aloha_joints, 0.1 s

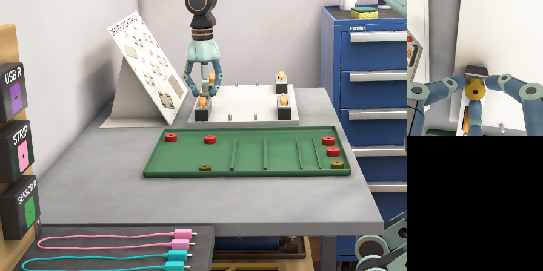R joints 3 36 74 1 58 -169, 578 -34 829, 1 0 -100, -97 25 -1, 31, tips 0 -23 147, 20 12 146, -20 12 147. Torso joints 159. Base. Camera 217 1754 1238, 19 -94 -28, -98 -19 -4
[0.059, 0.634, 1.298, 0.015, 1.007, -2.956, 0.22, 0.000, -0.023, 0.147, 0.020, 0.012, 0.146, -0.020, 0.012, 0.147, 0.159, 0.000, 0.000, 0.000]

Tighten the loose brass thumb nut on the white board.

[0.060, 0.631, 1.296, 0.015, 1.011, -2.954, 0.22, 0.000, -0.023, 0.147, 0.021, 0.012, 0.146, -0.020, 0.012, 0.147, 0.159, 0.000, 0.000, 0.000]
